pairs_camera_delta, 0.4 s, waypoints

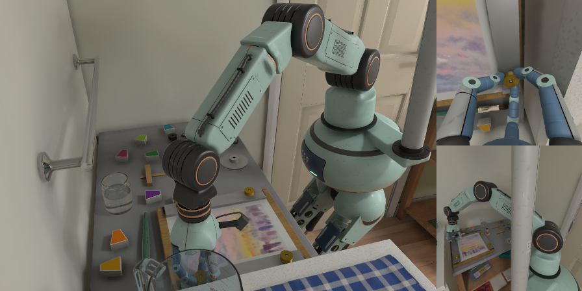R -39 258 667, 3 90 43, -34 41 -85, 21, tips 0 -17 146, 21 4 147, -6 15 144. Base. Camera 1425, 0 -86 -51

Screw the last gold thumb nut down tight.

position x=+4 y=+0 z=-3 rotation rx=-0.5 ry=+3.7 rz=+1.6 grip=+5 thumb thumb_x=+0 thumb_y=+31 thumb_z=-20 index index_x=-43 index_y=-16 index_z=-34 middle middle_x=+25 middle_y=-26 middle_z=-26 | base forward=-1 left=+0 turn_left=+0.2
